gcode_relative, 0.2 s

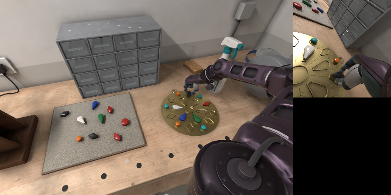R 340 -559 910, 0 0 -100, 99 14 0, 8, tips 13 24 104, 13 51 105, 5 38 52, -9 36 47, -18 35 43. Base. Head -43 46. Camera 108 -59 1406, 51 -47 -72, -68 -73 0

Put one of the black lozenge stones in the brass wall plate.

G91 G1 X0.7 Y-0.6 Z-5.5 A0.0 B0.0 C0.0 S0.0
